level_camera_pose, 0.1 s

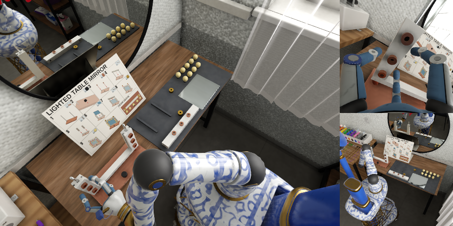R -295 760 125, -85 0 53, 53 -2 85, 72, tips 0 -44 147, 38 22 146, -37 22 146. Base. Camera 905, 0 86 51, 100 0 0
R426690281415500553553498585072t500500500i500500500m500500500 B500500500

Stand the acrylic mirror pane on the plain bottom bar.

R430690278415500553553498585073t500499500i502500500m498501500
